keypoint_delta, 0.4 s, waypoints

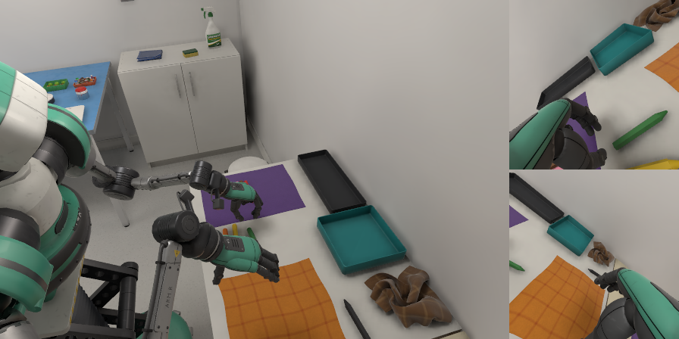R -54 598 397, 0 100 0, 97 0 24, 96, tips 15 -12 123, 21 106 124, 4 106 125, -13 107 122, -28 104 102. L -61 742 697, 5 100 2, -94 6 -33, 27, tips 15 -26 124, 24 -67 125, 7 -67 125, -10 -40 66, -22 -39 60. Base. Camera 802, -3 63 78, 100 5 0

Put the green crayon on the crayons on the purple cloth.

R500500500500500500500500500 L522513453484498495492503500t500500500i500500500m500500500r500499499l500500500
